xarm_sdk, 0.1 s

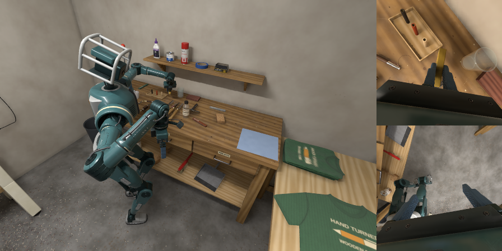R 269 -398 260, 0 0 -100, 0 -100 0, 110. L 435 524 107, -2 54 -84, 100 3 0, 17. Base. Camera 223 -1008 836, 21 78 -59, 97 -23 5
right.set_servo_cartesian([268.5, -398.1, 259.6, 179.9, 0.0, 0.0])
right.set_gripper_position(850)
left.set_servo_cartesian([434.7, 523.6, 107.1, -179.9, -32.7, 91.8])
left.set_gripper_position(131)
base.move(0.0, 0.0, 0.0)

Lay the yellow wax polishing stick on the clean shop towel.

right.set_servo_cartesian([268.7, -398.5, 259.4, 180.0, 0.0, 0.0])
left.set_servo_cartesian([434.7, 523.4, 107.4, -179.8, -32.7, 91.7])
left.set_gripper_position(0)
base.move(13.6, -9.3, -1.6)
